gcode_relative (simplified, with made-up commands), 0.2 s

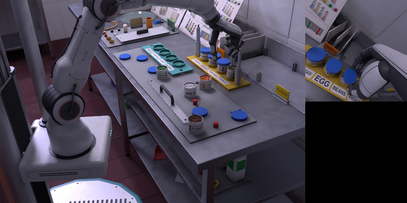R 682 388 97, 0 0 -100, 92 40 0, 63, tips 21 24 176, 34 107 177, 8 108 177, -14 61 82, -32 59 74. Camera 378 -976 722, -1 85 -53, 100 -2 -5

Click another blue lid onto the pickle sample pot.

G91 G1 X-13.2 Y-28.2 Z25.5 A0.0 B-0.1 C3.2 S66.1
M100 (index) 0.0 1.4 -0.3
M100 (middle) 0.5 -0.9 0.5
M100 (ring) 0.1 -1.3 2.2
M100 (little) 1.0 -2.6 3.1
